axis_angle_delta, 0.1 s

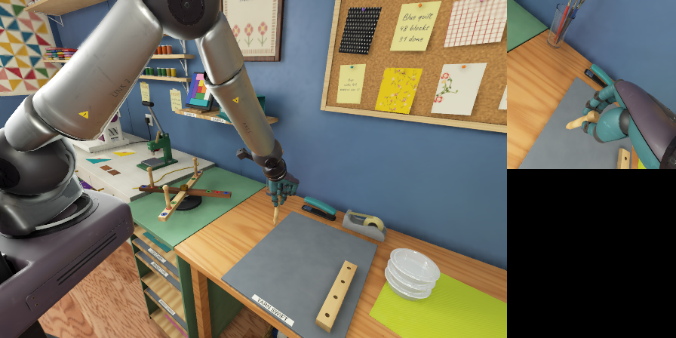R 453 -364 934, 1 2 -100, 93 -37 0, 6, tips 15 36 125, 24 57 125, 6 57 126, -10 43 56, -22 42 51. Base. Camera -187 -437 1328, 89 22 -40, 25 -97 2

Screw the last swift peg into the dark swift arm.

position: 3.9 6.4 0.3; rotation: 0.07 -0.12 0.99 4.2; gripper: 0.0; thumb: 0.0 1.2 -0.4; index: -0.1 -0.5 -0.2; middle: 0.0 -0.7 -0.3; ring: 0.0 0.0 0.0; little: 0.1 -0.1 0.1
base: 0.0 0.0 0.0
